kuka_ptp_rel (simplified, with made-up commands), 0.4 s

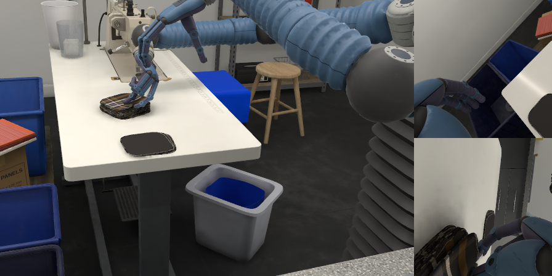R joints 69 62 -60 79 129 -68 -131, 840 -457 790, 61 36 -71, -48 88 2, 12, tips 17 18 145, 23 64 142, 5 25 78, -8 23 71. L joints 99 11 -75 91 55 -96 73, 778 -153 1006, 0 0 -100, -100 0 0, 116, tips 15 27 139, 23 -111 142, 6 -111 142, -11 -111 137. Torso joints 241. Camera 1030 868 1307, -29 -86 -43, -95 29 5

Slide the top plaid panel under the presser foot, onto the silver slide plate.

R: PTP_REL {A1 -0.31, A2 -0.30, A3 0.58, A4 -0.94, A5 1.62, A6 -0.92, A7 0.01}
